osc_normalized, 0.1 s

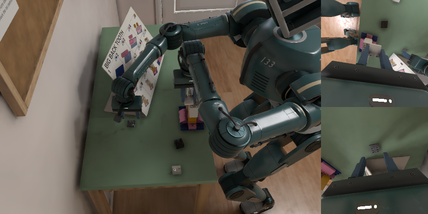R 570 -83 777, -6 -19 -98, 96 -27 -1, 51. L 358 8 921, 1 0 -100, 99 -16 1, 30. Base. Camera 590 683 1694, -12 -64 -76, -97 22 -3

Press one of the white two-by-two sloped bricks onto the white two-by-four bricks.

[0.000, 0.000, 0.000, 0.000, 0.000, 0.000, 0.06, -0.046, -0.027, -0.046, 0.000, 0.000, 0.000, 0.65, 0.000, 0.000, 0.000]
